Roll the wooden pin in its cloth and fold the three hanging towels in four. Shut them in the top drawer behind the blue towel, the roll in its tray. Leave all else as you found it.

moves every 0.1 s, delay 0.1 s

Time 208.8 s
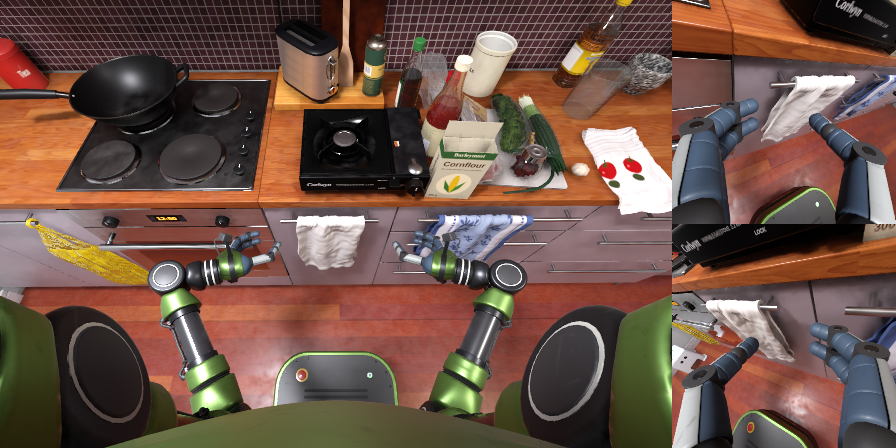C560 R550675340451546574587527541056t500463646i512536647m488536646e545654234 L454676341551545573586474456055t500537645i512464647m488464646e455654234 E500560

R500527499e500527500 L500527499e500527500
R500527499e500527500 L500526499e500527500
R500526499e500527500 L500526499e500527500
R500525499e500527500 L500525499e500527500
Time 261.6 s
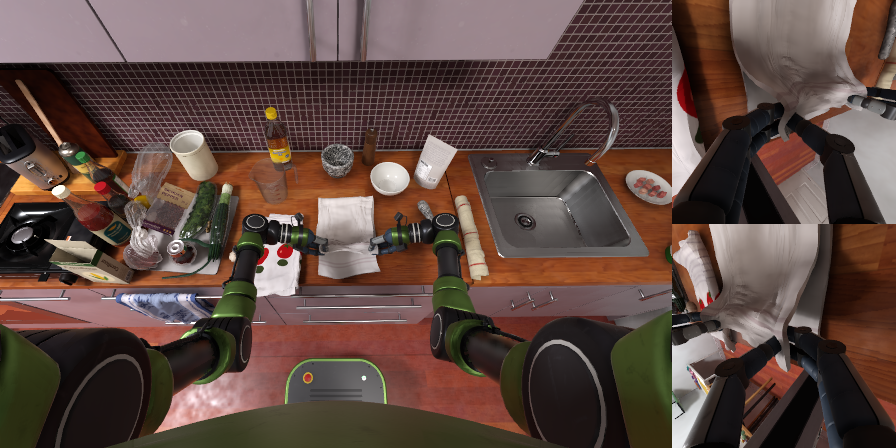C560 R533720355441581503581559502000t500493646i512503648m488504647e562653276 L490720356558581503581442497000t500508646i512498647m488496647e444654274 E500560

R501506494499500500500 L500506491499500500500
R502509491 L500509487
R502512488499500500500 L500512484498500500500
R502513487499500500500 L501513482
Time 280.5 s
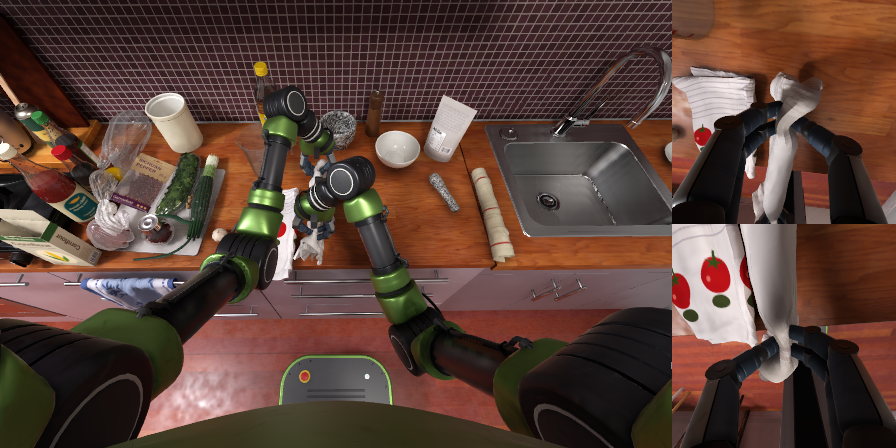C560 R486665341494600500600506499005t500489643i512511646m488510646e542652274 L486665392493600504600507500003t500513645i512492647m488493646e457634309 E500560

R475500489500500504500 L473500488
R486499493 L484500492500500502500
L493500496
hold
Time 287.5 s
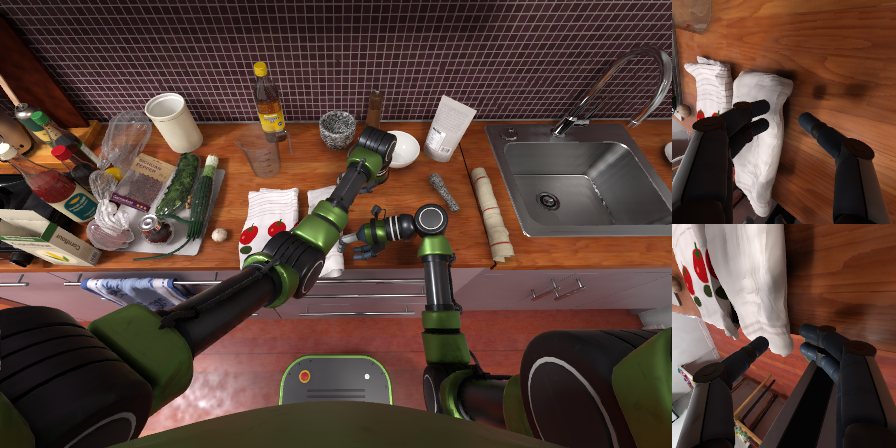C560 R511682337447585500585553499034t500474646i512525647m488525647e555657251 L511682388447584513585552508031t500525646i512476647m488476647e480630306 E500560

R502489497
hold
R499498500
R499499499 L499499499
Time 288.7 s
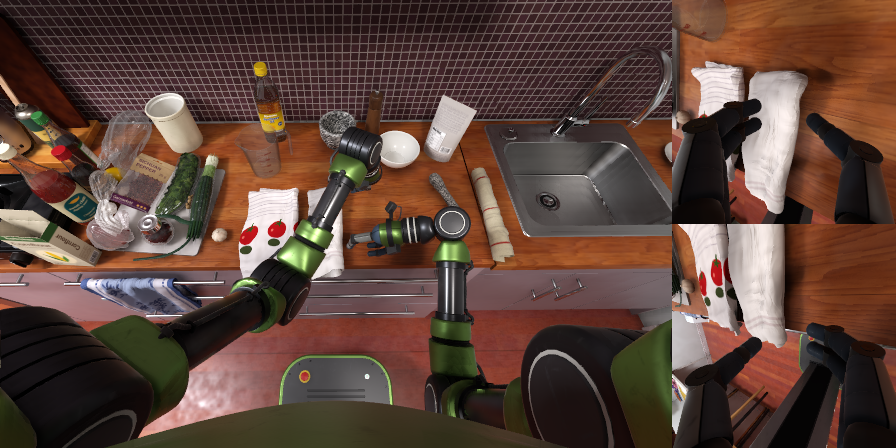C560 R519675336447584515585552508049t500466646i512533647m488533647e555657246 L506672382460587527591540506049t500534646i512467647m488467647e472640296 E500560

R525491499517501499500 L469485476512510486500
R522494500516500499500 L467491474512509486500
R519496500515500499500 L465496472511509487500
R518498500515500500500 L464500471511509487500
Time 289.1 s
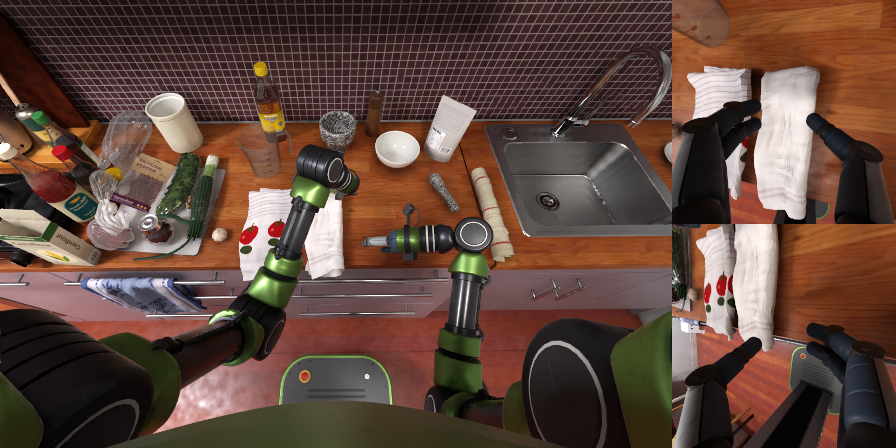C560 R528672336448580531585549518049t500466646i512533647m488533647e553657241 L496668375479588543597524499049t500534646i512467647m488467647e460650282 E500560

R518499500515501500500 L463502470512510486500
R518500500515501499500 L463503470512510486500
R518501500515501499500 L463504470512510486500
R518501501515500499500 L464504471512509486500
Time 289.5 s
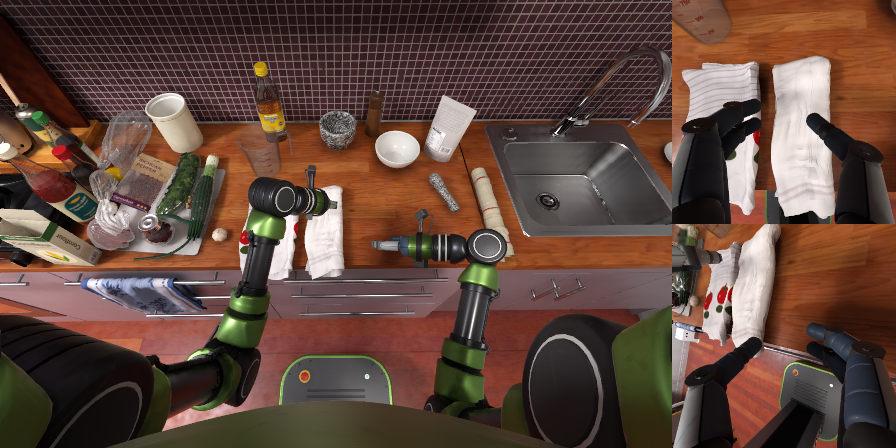C560 R534672337449573545586545525049t500466646i512533647m488533647e551656237 L484668366499583556599508490049t500534646i512467647m488467647e449656263 E500560

R518501501514500499500 L464505471512509486500
R519501501514500499500 L464505471512509486500
R519501501514501499500 L464505471512509486500
R519501501515501500500 L464505471512510486500
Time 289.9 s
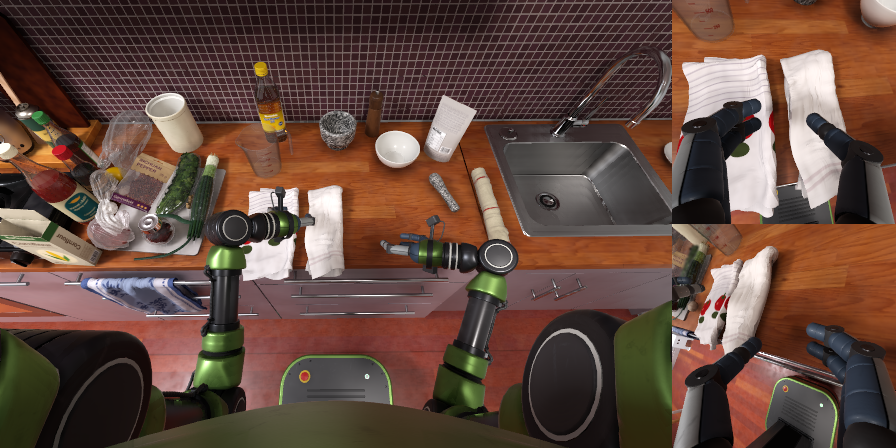C560 R541672338449565557586539532049t500466646i512533647m488533647e549656235 L472670357519573565597493479049t500534646i512467647m488467647e445657244 E500560

R519501501515501500500 L464505472512510486500
R518501501515501500500 L464505472512510486500
R518502501514501499500 L464505472512509486500
R517501501513501499500 L468504474511509487500
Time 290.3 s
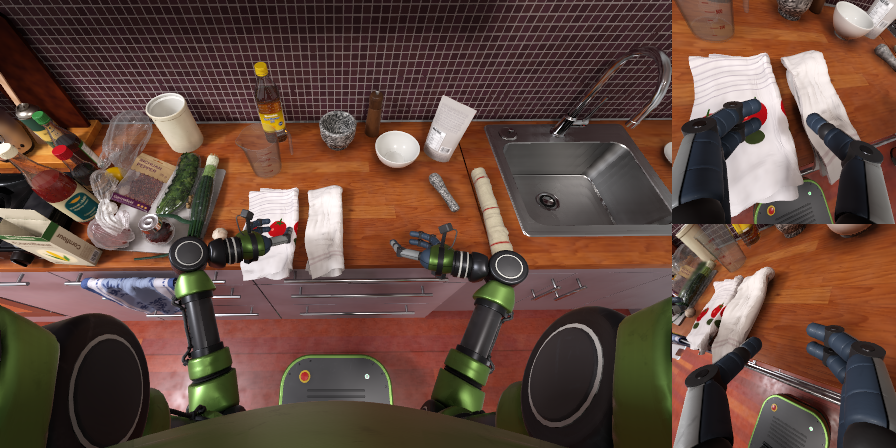C560 R547672339450554568587532538049t500466646i512533647m488533647e546655234 L460672348539559571592481466049t500534646i512467647m488467647e450655234 E500560

R514501501511500499500 L473503479509507490500
R510500500508500499500 L482502485506505493500
L490502492
hold
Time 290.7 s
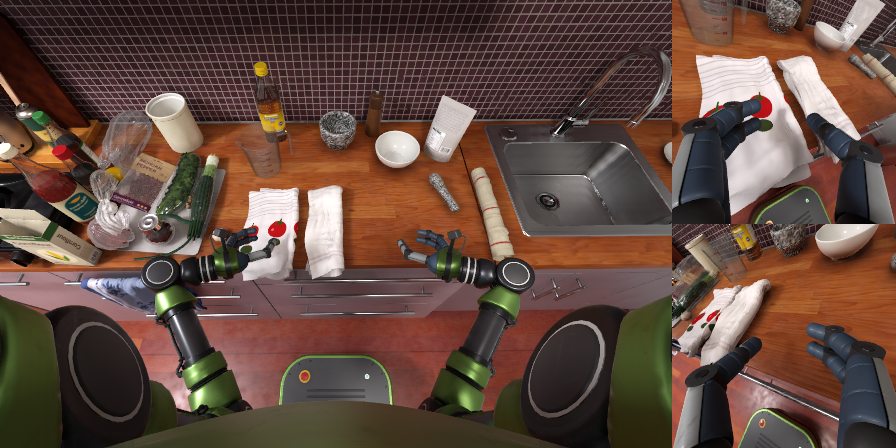C560 R552672339451546574587527541049t500466646i512533647m488533647e545655235 L452672341550546573586474457049t500534646i512467647m488467647e455655235 E500560

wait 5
L500500500
hold
hold
hold
hold
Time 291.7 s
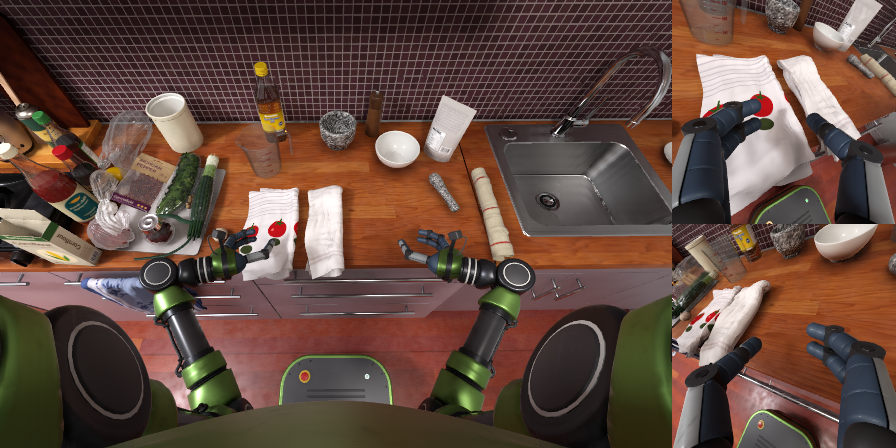C560 R552672339451546574587526541049t500466646i512533647m488533647e545655235 L452673341551546573586474456049t500534646i512467647m488467647e455655236 E500560

B495506500
B486517501
B476529501
B469537501
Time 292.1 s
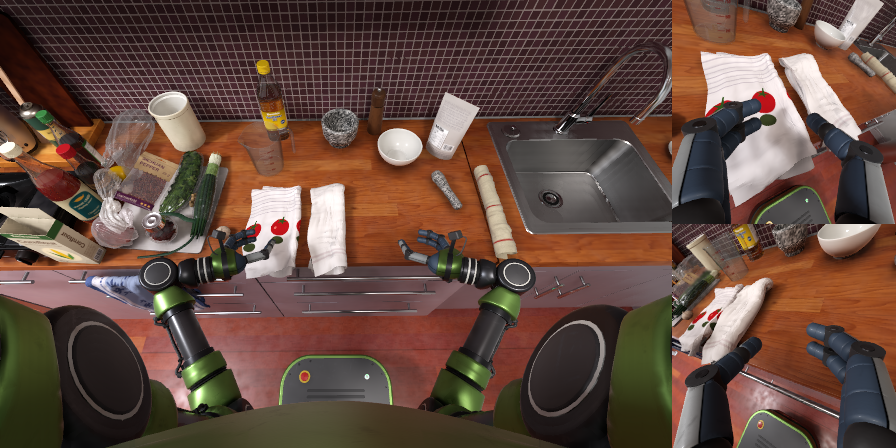C560 R551673338451546574587527541049t500466646i512533647m488533647e544655234 L450673340551547573586474456049t500534646i512467647m488467647e453655235 E500560

B464542501
B463543502
B465541501
B471535501
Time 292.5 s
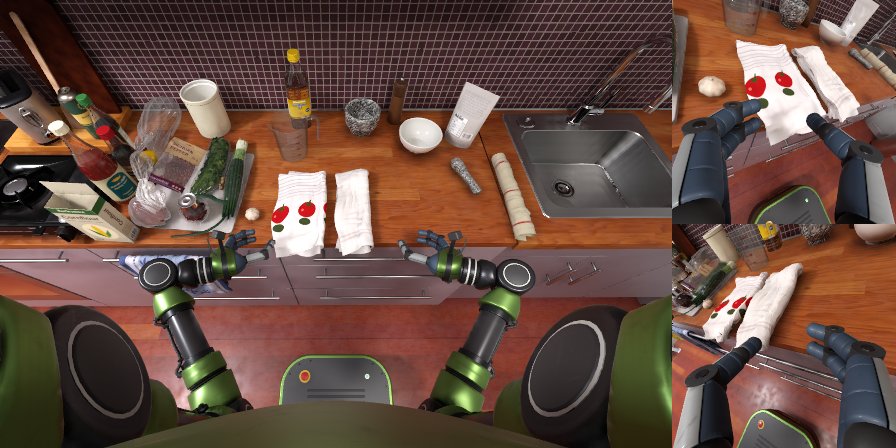C560 R553672340451546574587526541049t500466646i512533647m488533647e546655236 L452673342551545573586473456049t500534646i512467647m488467647e456655237 E500560

B479525501
B489514501
R504502503 B496505500
B500506500
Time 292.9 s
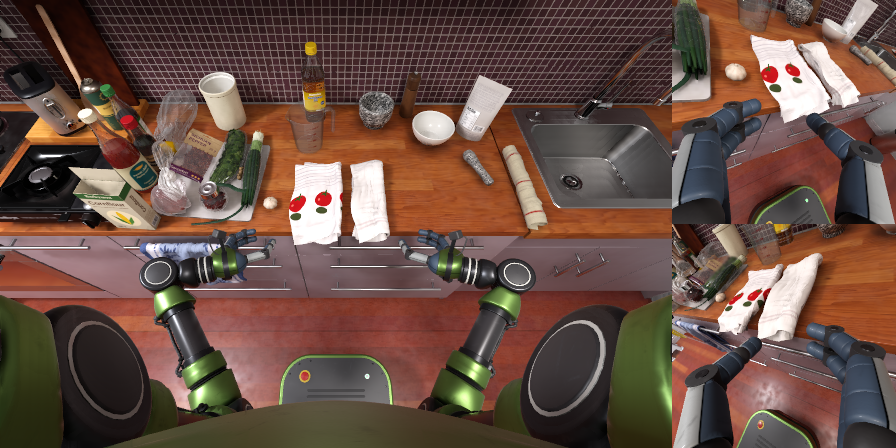C560 R553672340451546575587526541049t500466646i512533647m488533647e547655236 L453673342551545573586473456049t500534646i512467647m488467647e457655237 E500560

B500514500
B499523500
B497532500
B496540500
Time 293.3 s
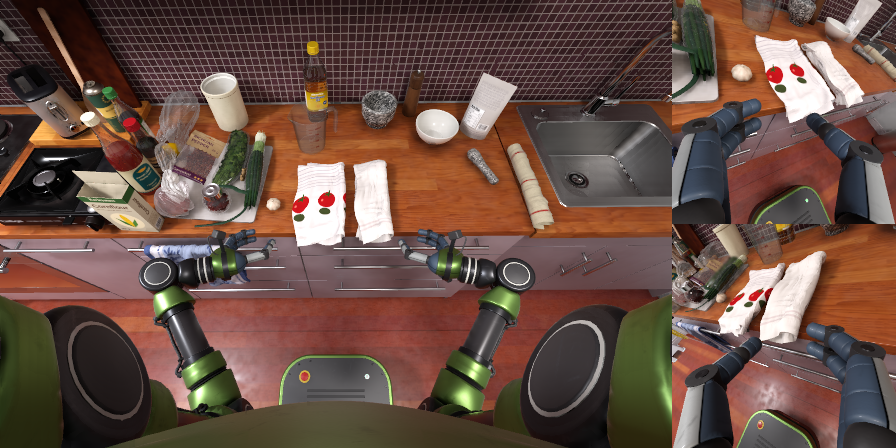C560 R551673339451546574587527541049t500466646i512533647m488533647e545655234 L450673341551546573586474456049t500534646i512467647m488467647e454655235 E500560

B496546500
L500500499 B496551500
B496556500
B496560500
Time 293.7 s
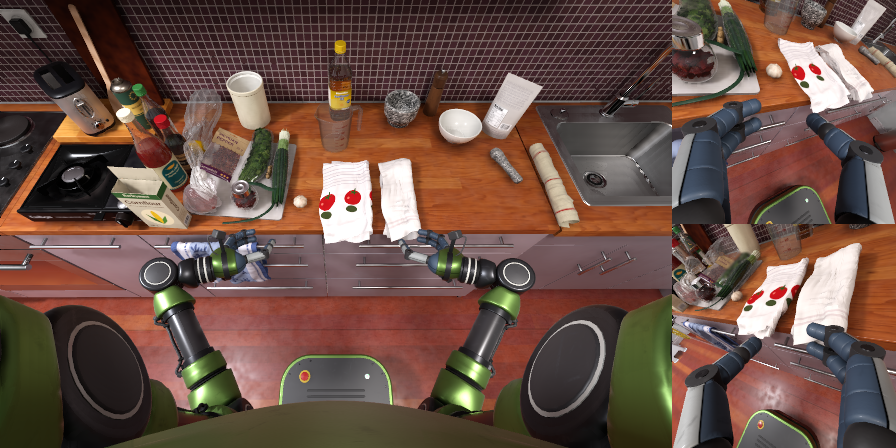C560 R552672340451546574587526541049t500466646i512533647m488533647e548655235 L451673341551546573586474456049t500534646i512467647m488467647e457655236 E500560

B496563500
B496566500
B495567500
B495568500
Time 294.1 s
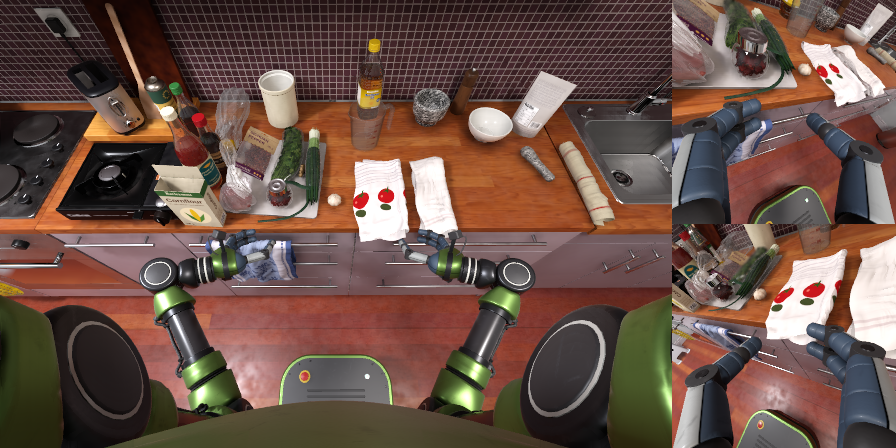C560 R552672339451546574587526541049t500466646i512533647m488533647e549655235 L452673341551546573586474456049t500534646i512467647m488467647e458655236 E500560

B495567500
B495566500
B495563500
B496559500
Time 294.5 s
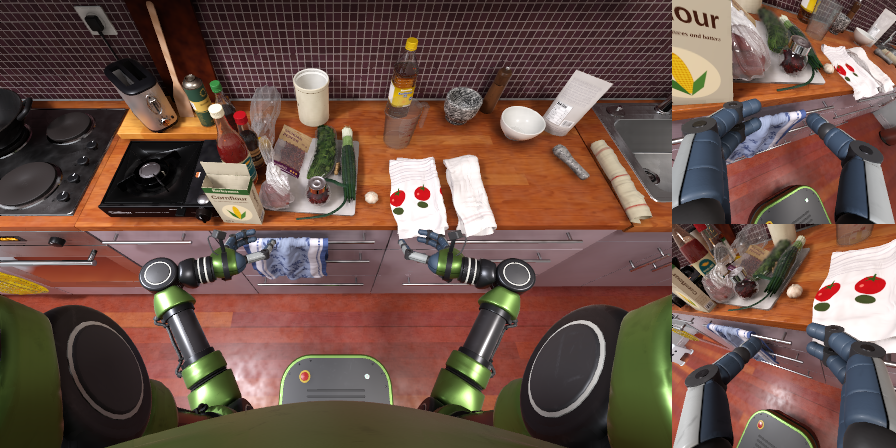C560 R552672339451546574587526541049t500466646i512533647m488533647e546655235 L452673341551546573586473456049t500534646i512467647m488467647e455655236 E500560

B496554500
B496549500
B497544500
B498537501
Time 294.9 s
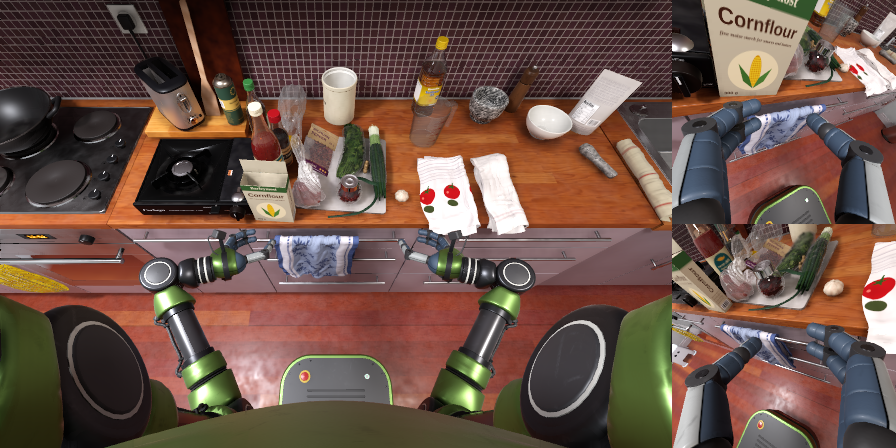C560 R552672339451546574587526541049t500466646i512533647m488533647e548655235 L452673341551546573586473456049t500534646i512467647m488467647e458655236 E500560

B498529501
B498521500
R503500499500500501500 B499513499
hold
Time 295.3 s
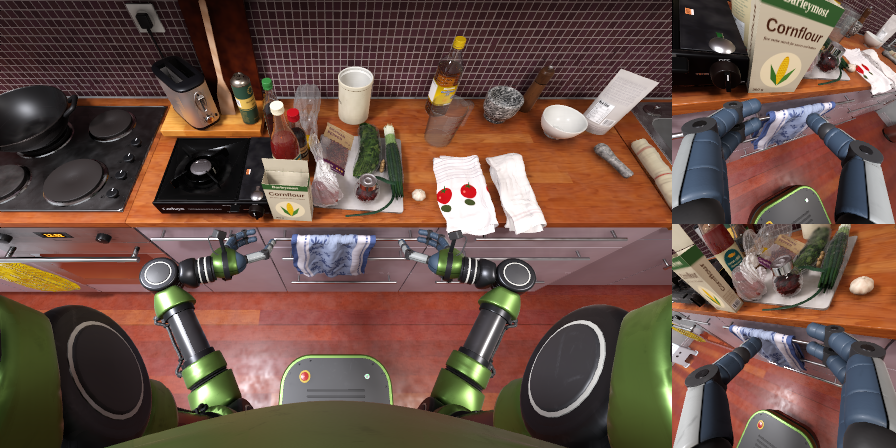C560 R553672339451546574587526541049t500466646i512533647m488533647e547655235 L452673341551546573586473456049t500534646i512467647m488467647e457655236 E500560

hold
hold
hold
hold
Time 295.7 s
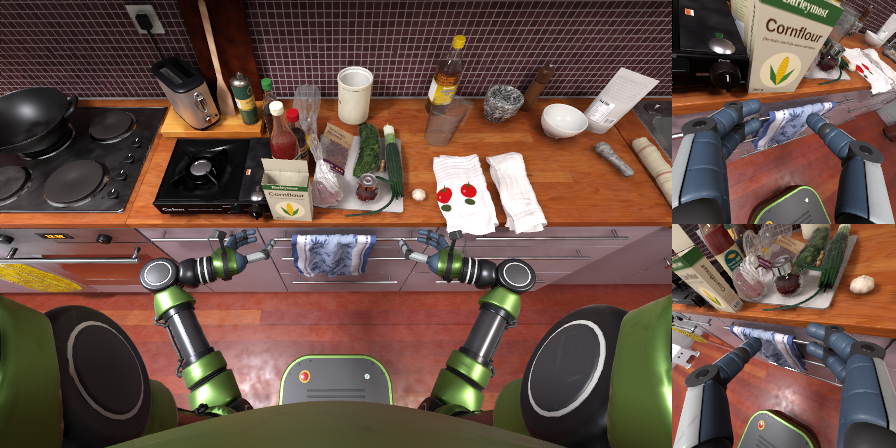C560 R552672339451545574587527541049t500466646i512533647m488533647e545655235 L451673341551546573586474456049t500534646i512467647m488467647e454655235 E500560

hold
R499500499 L499500499
R500503499e500503500 L500503499e500503500
R501507499e500507500 L501506499e500507500
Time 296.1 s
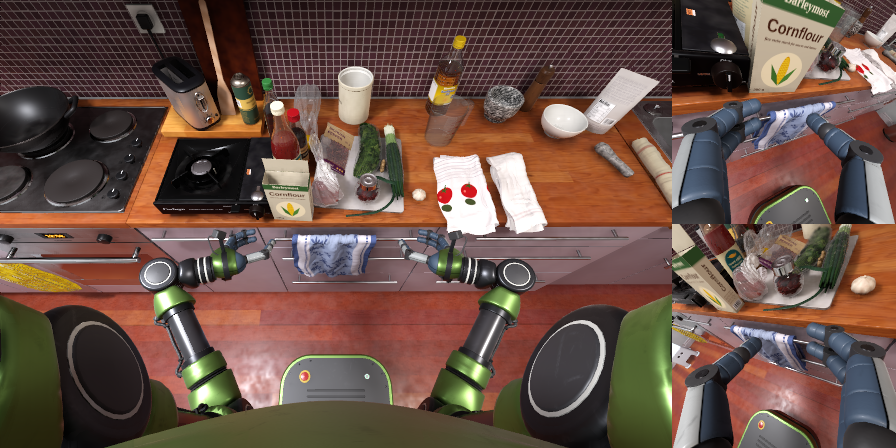C560 R552672339451546574587527541049t500466646i512533647m488533647e546655235 L452673341551546573586474456049t500534646i512467647m488467647e455655236 E500560

R501511499e500512500 L501511499e500512500
R500515499e500516500 L500515499e500516500
R500519499e500521500 L500520499e500521500
R500523499e500524500 L500524499e500524500
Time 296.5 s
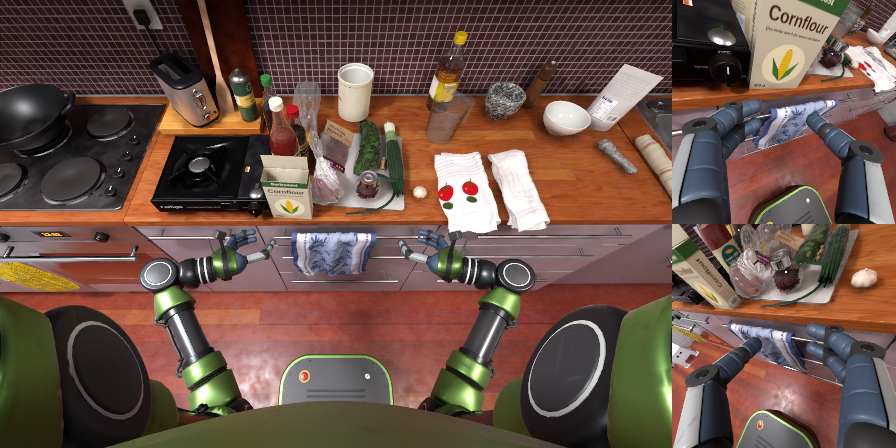C560 R552673339451546574587527541049t500466646i512533647m488533647e545654235 L452673341551546573586474456049t500534646i512467647m488467647e455654236 E500560

R500527499e500526500 L500527499e500526500
R500531500e500526500 L500531499e500526500
R500531500e500526500 L500530499e500526500
R500528499e500526500 L500528499e500526500
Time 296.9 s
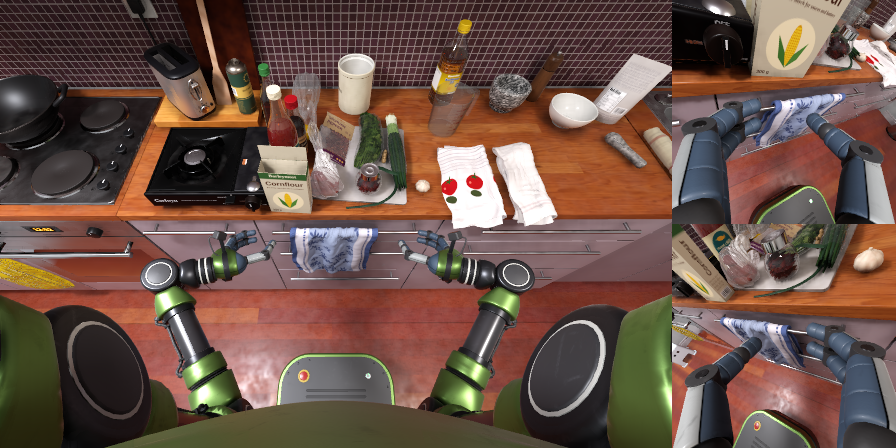C560 R552674339451545574587527541049t500466646i512533647m488533647e545654235 L452674341551546573586474456049t500534646i512467647m488467647e455654236 E500560

R500527499e500526500 L500527499e500526500
R500526499e500526500 L500526499e500526500
R500525499e500526500 L500525499e500526500
R500525499e500526500 L500525500e500526500
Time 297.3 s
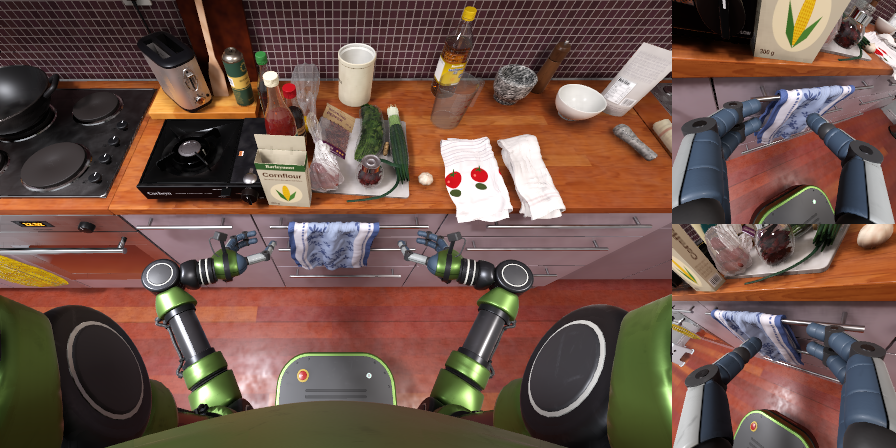C560 R552674339451546574587527541049t500466646i512533647m488533647e545655235 L452675341551546573586474456049t500534646i512467647m488467647e455655235 E500560

R500524499e500526500 L500524500e500526500
R500526499e500526500 L500526500e500526500
R500525499e500526500 L500525499e500526500
R500525499e500526500 L500525499e500526500
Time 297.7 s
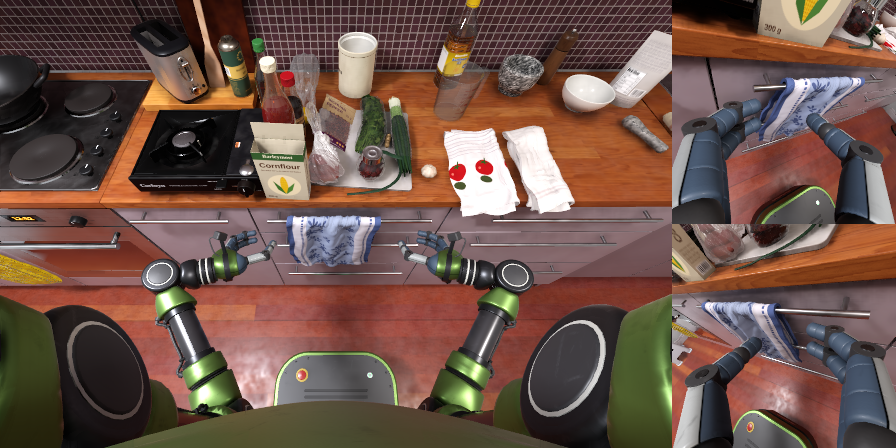C560 R552674339451546574587527541049t500466646i512533647m488533647e545654235 L452675341551546573586474456049t500534646i512467647m488467647e455654236 E500560

R500524499e500526500 L500524499e500526500
R500526500e500526500 L500526499e500526500
R500526500e500526500 L500526499e500526500
R500526500e500526500 L500526499e500526500
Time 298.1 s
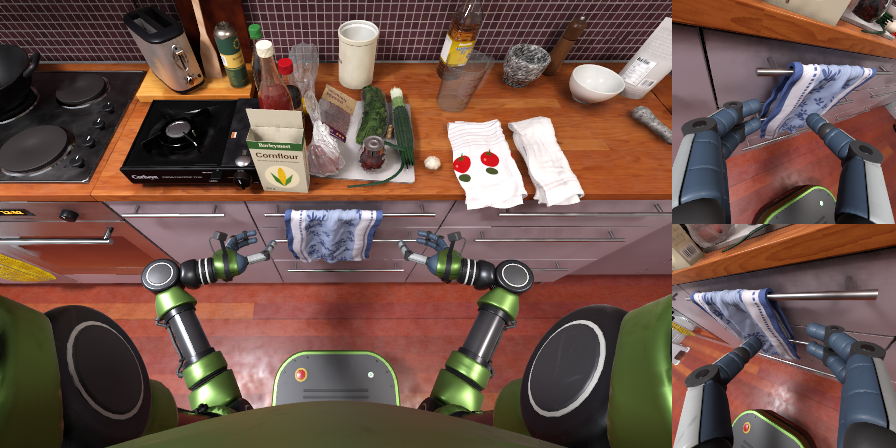C560 R552674339451546574587527541049t500466646i512533647m488533647e545654235 L452675341551546573586474456049t500534646i512467647m488467647e455654236 E500560

R500525499e500526500 L500525499e500526500
R500525499e500526500 L500525499e500526500
R500525499e500526500 L500525499e500526500
R500525499e500526500 L500525500e500526500
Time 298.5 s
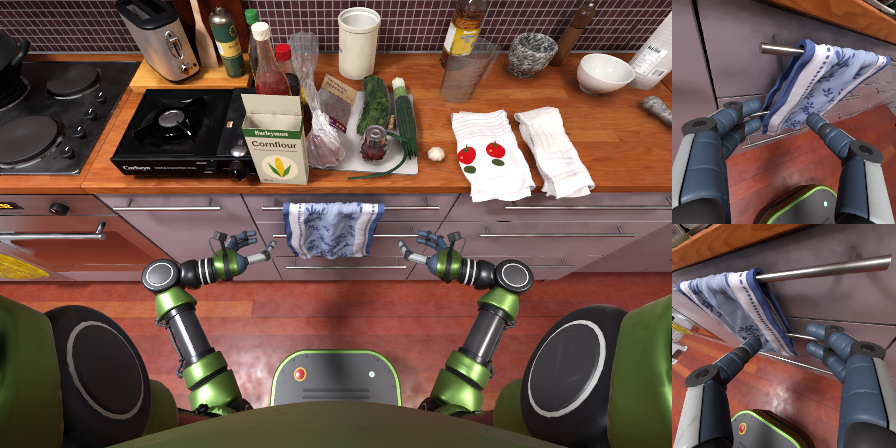C560 R552674339451546574587527541049t500466646i512533647m488533647e545654235 L452675341551546573586474456049t500534646i512467647m488467647e455654236 E500560

R500526499e500526500 L500526500e500526500
R500526499e500526500 L500525500e500526500
R500525499e500526500 L500525499e500526500
R500526499e500526500 L500525499e500526500
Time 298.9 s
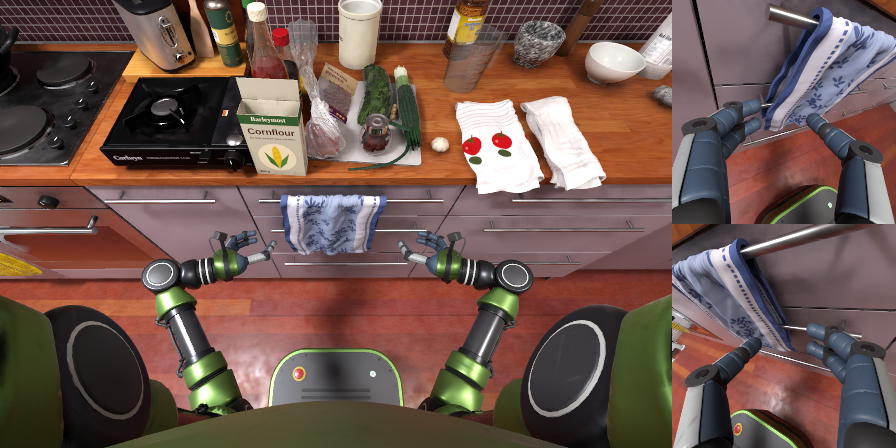C560 R552674339451546574587527541049t500466646i512533647m488533647e545654235 L452675341551546573586474456049t500534646i512467647m488467647e455654236 E500560

R500525500e500526500 L500525499e500526500
R500525500e500526500 L500525499e500526500
R500525500e500526500 L500526499e500526500
R500525499e500526500 L500526499e500526500
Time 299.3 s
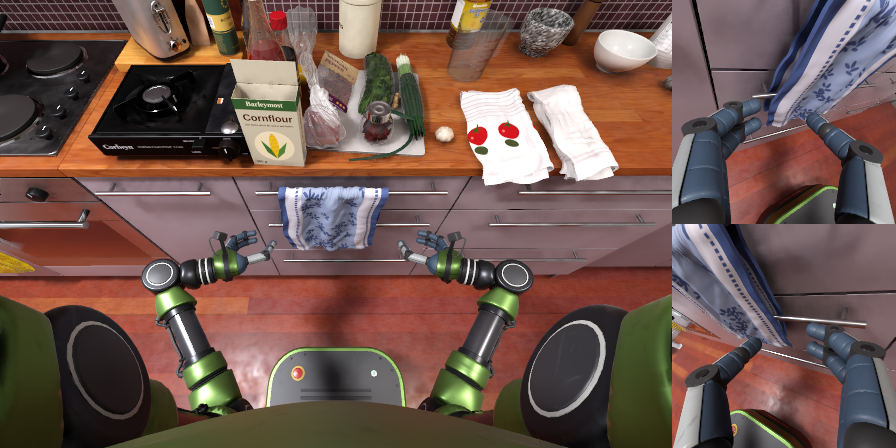C560 R552674339451546574587527541049t500466646i512533647m488533647e545654235 L452674341551546573586474456049t500534646i512467647m488467647e455654236 E500560

R500525499e500526500 L500525499e500526500
R500526499e500526500 L500525500e500526500
R500526499e500526500 L500525500e500526500
R500525499e500526500 L500525500e500526500
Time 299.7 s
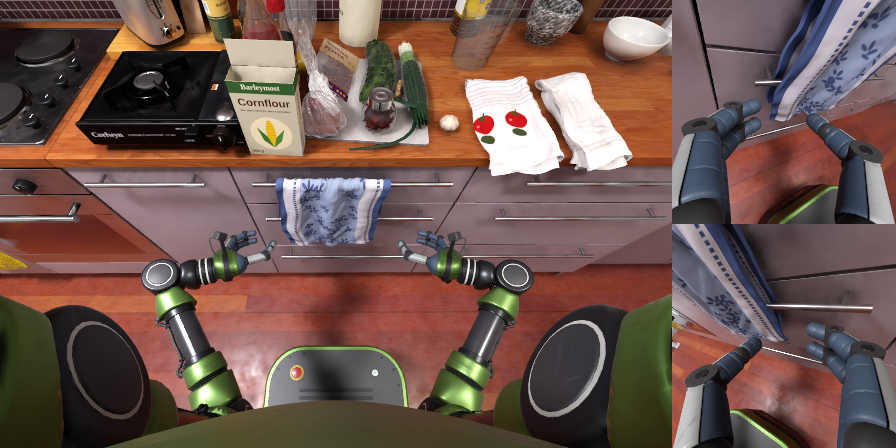C560 R552674339451546574587527541049t500466646i512533647m488533647e545654235 L452674341551546573586474456049t500534646i512467647m488467647e455654236 E500560

R500525500e500526500 L500525499e500526500
R500524500e500526500 L500525499e500526500
R500525500e500526500 L500525499e500526500
R500523499e500526500 L500523499e500526500
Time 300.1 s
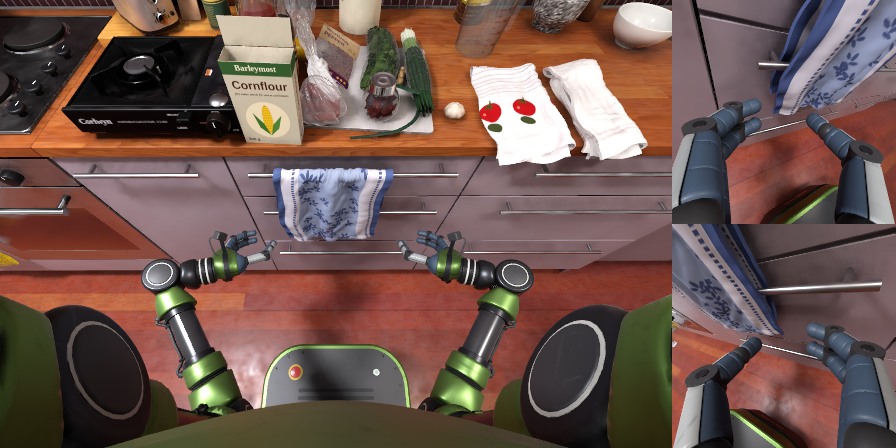C560 R552674339451546574587527541049t500466646i512533647m488533647e545655235 L452674341551546573586474456049t500534646i512467647m488467647e455655236 E500560

R500520499e500526500 L500520500e500526500
R500516499e500522500 L500516500e500522500
R500511499e500516500 L500511500e500516501
R500507500 L500507499
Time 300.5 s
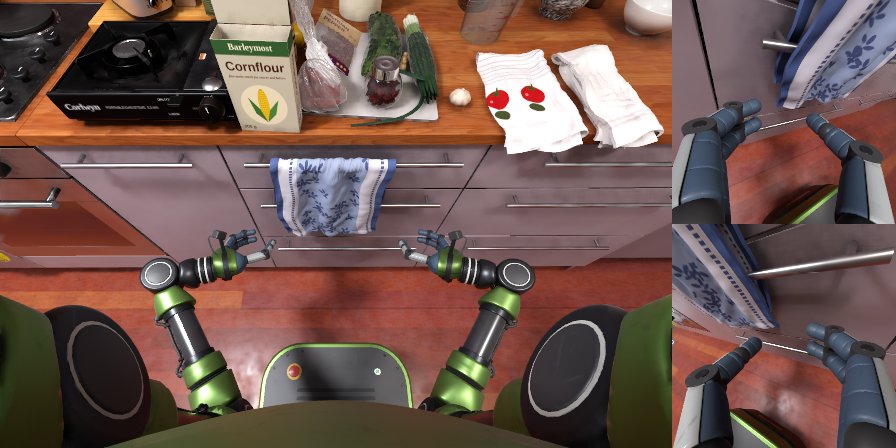C560 R552672339451546574587527541049t500466646i512533647m488533647e545655235 L452673341551546573586473456049t500534646i512467647m488467647e455654236 E500560

L500503499
hold
R500500499
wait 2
R498504502503499500500t500503500i500498500m500498500 L500504503503501500500t500497500i500502500m500502500
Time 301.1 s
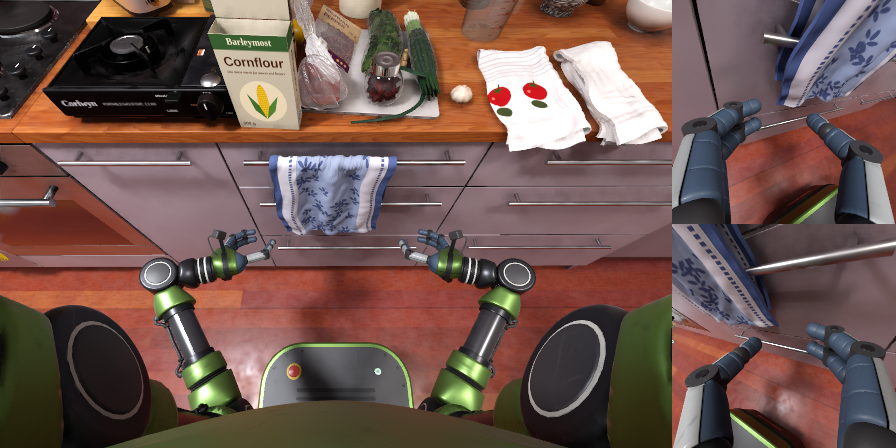C560 R552672339451546574587527541049t500466646i512533647m488533647e545655235 L452673341551546573586474456049t500534646i512467647m488467647e455655236 E500560

R495508506507498501500t500510498i500493499m500493499 L500509506507502499500t500490498i500508499m500508499
R492515510513496501500t500503499i500497499m500497499 L500515511513504499500t500496499i500503499m500503499
R490519514517495501500t500499500i500499500m500499500 L501520515517505498500t500501500i500501500m500501500
R489522516519494501500 L501523518519506498500m500498501
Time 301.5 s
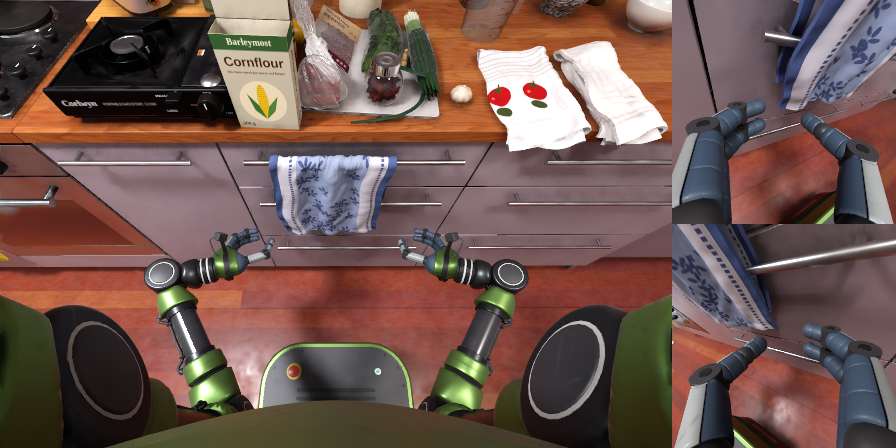C560 R550675342448538577586523546040t500472645i512529646m488529646e546655235 L452676344554538575584477452039t500528645i512472646m488472646e454656237 E500560

R488523517520494502500m500501501 L501524520520506498500
R487523517521494502500 L502524520521506499500m500499500
R486523518520494502500 L503523519520506499500
R482521519519495501500 L507522519519506499500
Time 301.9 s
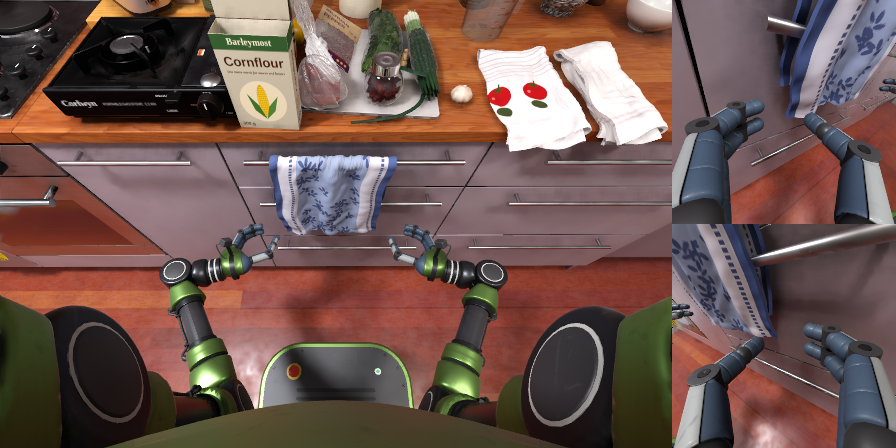C560 R546683348442518580582513556043t500469645i512530647m488530647e550656240 L453684351560518578580488441044t500531645i512470646m488470647e449657244 E500560

R478520520517495501500 L511520518517505499500
R478516517513496500500 L513516516513504499500
R481512513510497500500 L511511512510503499500
R488507508 L507506507
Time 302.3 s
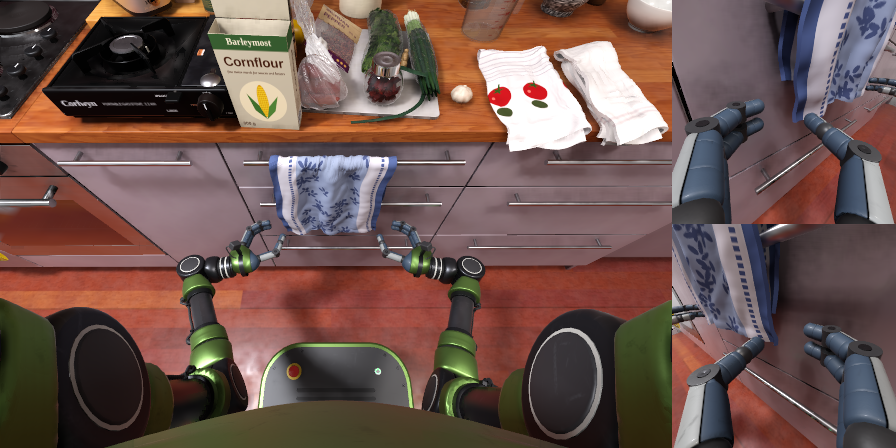C560 R539689354438503578578502562043t500469645i512530647m488530647e555657247 L456690356565503576576498435044t500531645i512470646m488470647e444657253 E500560

L504503503
hold
hold
hold
hold
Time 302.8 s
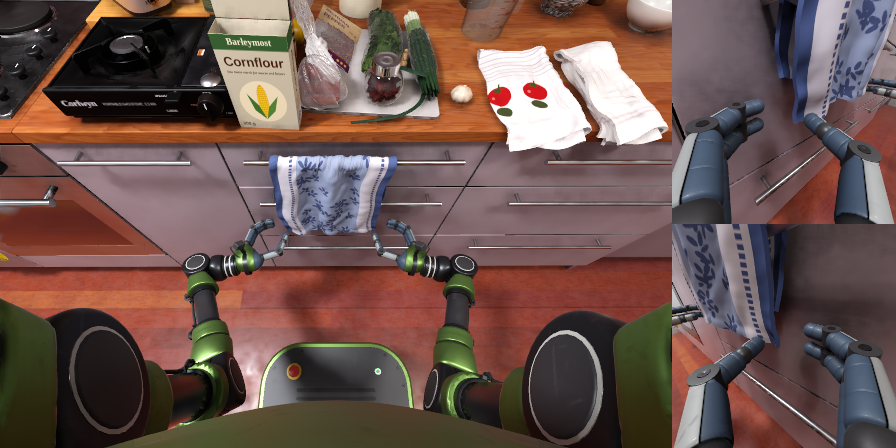C560 R537690356437500578578500563043t500469645i512530647m488530647e556657250 L458691358565500576576500435044t500531645i512470646m488470647e442657256 E500560

hold
hold
R501499499
hold
hold
R500500500
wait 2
R494499499 L506499500
R488498499 L513498499
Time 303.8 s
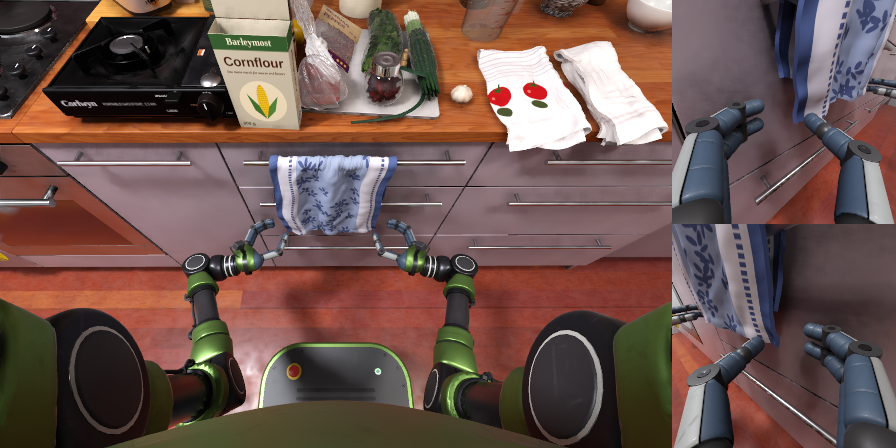C560 R537690356437500578578500563043t500469645i512530647m488530647e556657250 L458691358565500576576500435044t500531645i512470646m488470647e442657256 E500560

R483497499 L519498499
R482497499 L521497499
R481497499501499501500 L521498499
R482497499 L520498498
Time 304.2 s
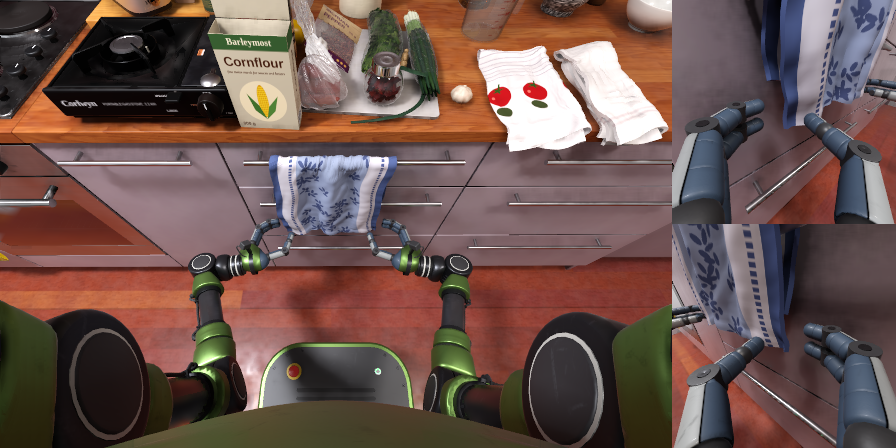C560 R532690356437501578578500563043t500469645i512530647m488530647e555657248 L463690358565500576576500435044t500531645i512470646m488470647e444657254 E500560

R487498499 L514498499
R493499499500500500500
R498499499
hold
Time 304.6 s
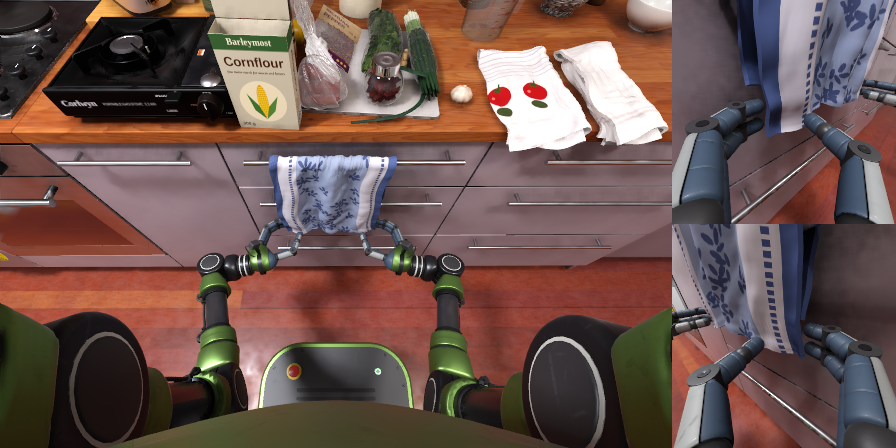C560 R527689356436499577577500564043t500469645i512530647m488530647e555657247 L468690358565500576576500435044t500531645i512470646m488470647e445657252 E500560

hold
hold
hold
hold
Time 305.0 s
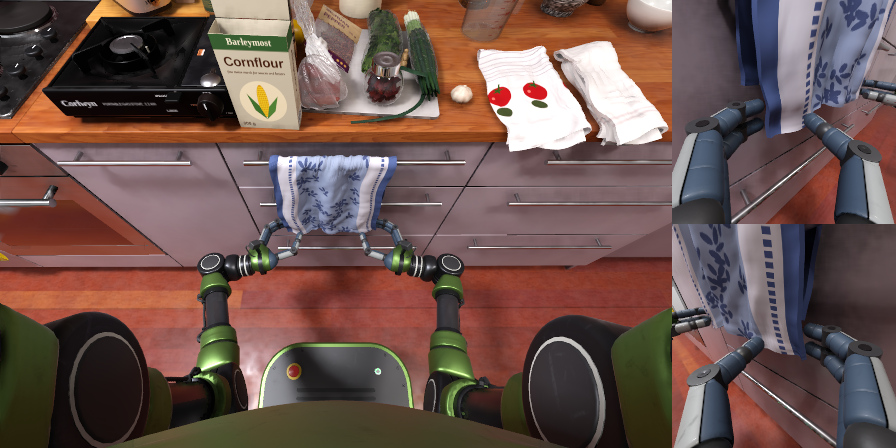C560 R527689356437500577577500563043t500469645i512530647m488530647e555657247 L468690358565500576576500435044t500531645i512470646m488470647e445657252 E500560

hold
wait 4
Rt500501500i500498500m500498500 Lt500499500i500501500m500502500
Rt500504500i500495500m500495500 Lt500495500i500505500m500505500
Ri500495500m500495500
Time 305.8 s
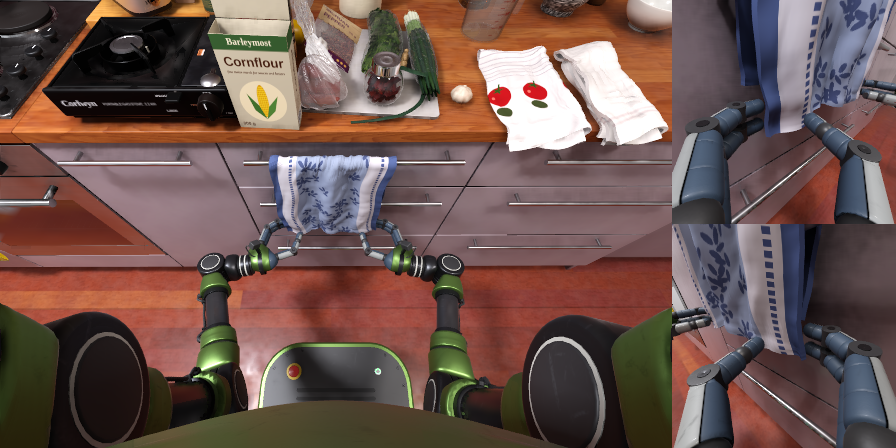C560 R527689356437500577577500563042t500470645i512529647m488529647e555657247 L468690358565500576576500435042t500531645i512471646m488471647e445657252 E500560

Rt500504500i500495500m500495500 Lt500496500i500505500m500505500
Rt500504500i500495500m500495500 Lt500496500i500504500m500505500
Rt500504500i500495500m500495500 Lt500496500i500504500m500505500
Rt500504500i500495500m500495500 Lt500496500i500504500m500505500
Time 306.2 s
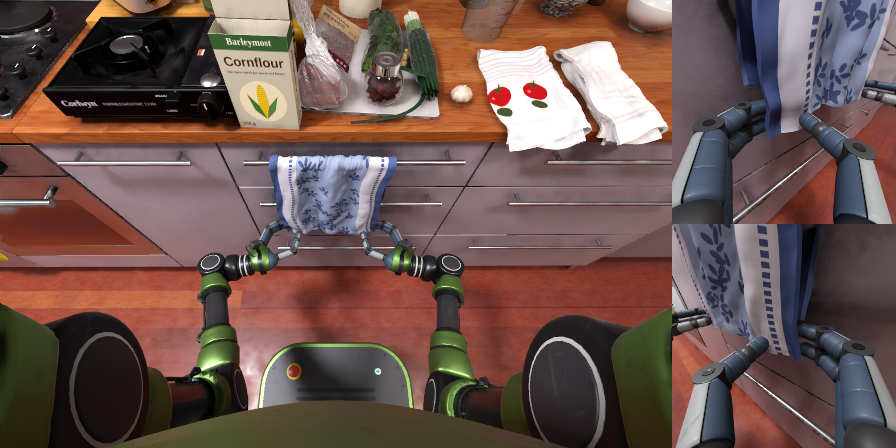C560 R527689356437500577577500563030t500475645i512522647m488523647e555657247 L468690358565500576576500435031t500525645i512477646m488477647e445657252 E500560

Rt500504500i500495500m500495500 Lt500496500i500504500m500505500
Rt500504500i500495500m500495500 Lt500496500i500504500m500505500
Rt500504500i500495500m500495500 Lt500496500i500504500m500505500
Rt500504500i500495500m500494500 Lt500496500i500504500m500505500
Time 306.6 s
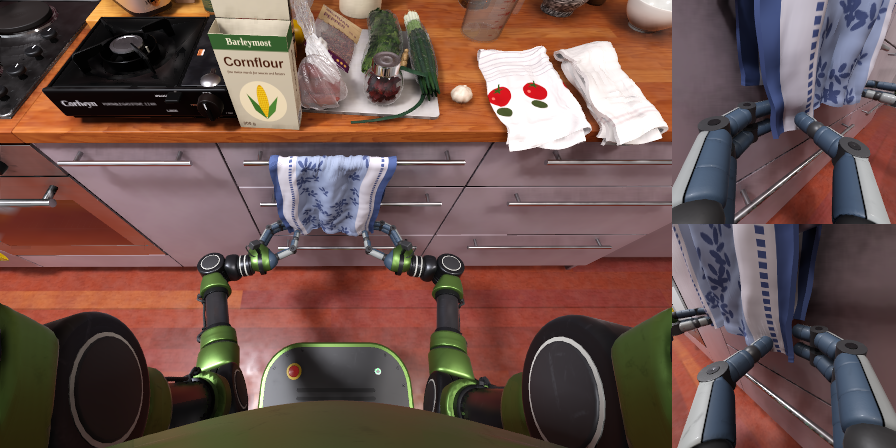C560 R527689356437500577577500563020t500480645i512517647m488517647e555657247 L468690358565500576576500435020t500520645i512481646m488483647e445657252 E500560

Rt500504500i500495500m500494500 Lt500496500i500504500m500505500
Rt500504500i500495500m500494500 Lt500496500i500504500m500505500
Rt500504501i500495500m500494500 Lt500496500i500504500m500505500
Rt500504501i500495500m500494500 Lt500496500i500504500m500505500
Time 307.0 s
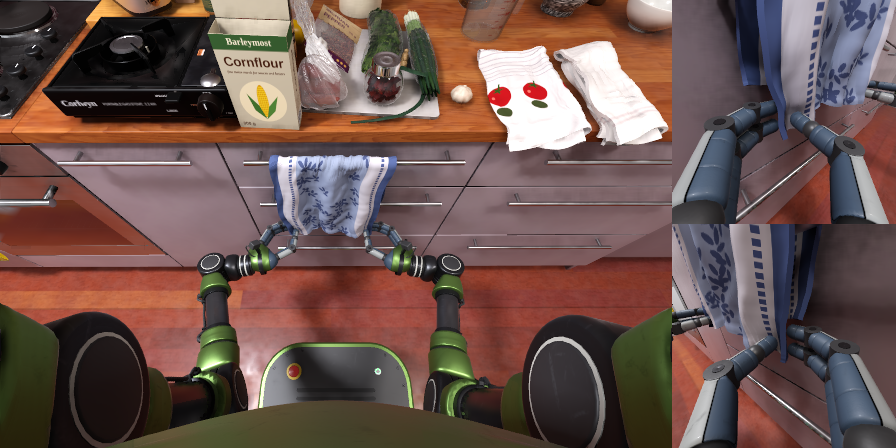C560 R527689356437500577577500563009t500485645i512511647m488510647e555657247 L468690358565500576576500435010t500515645i512486646m488489647e445657252 E500560

Rt500505500i500495500m500494500 Lt500496500i500504500m500505500
Rt500506500i500495500m500494500 Lt500496500i500505500m500505500
Rt500506500i500494500m500494500 Lt500496500i500505500m500505500
Rt500506499i500494499m500495499 Lt500496500i500505500m500506500
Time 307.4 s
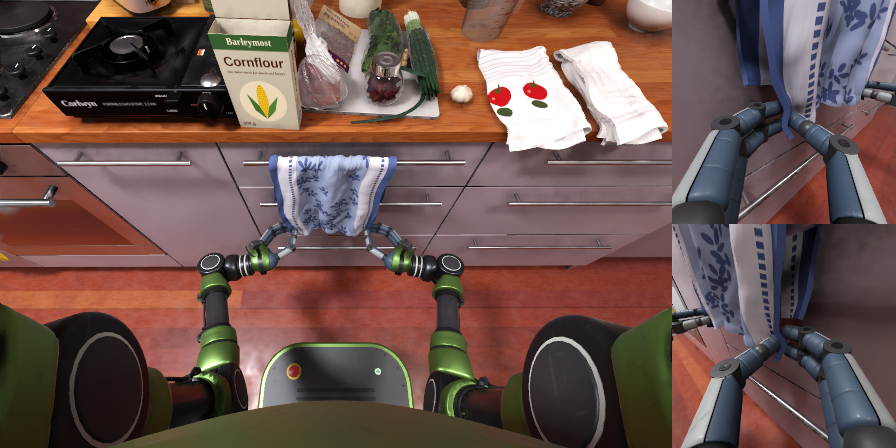C560 R527689356437500577577500563000t500489646i512506647m488505648e555657247 L468690358565500576576500435001t500510645i512491647m488494647e445657252 E500560

Rt500505498i500497499m500495498 Lt500495500i500505500
Rt500516493i500489495m500487494 Lt500494500i500505500m500505499
Rt500524486i500482490m500480489 Lt500499499i500506499
Rt500529482i500478487m500476486 Lt500491496i500507497m500510496
Rt500528483 Lt500481490i500515492m500517491
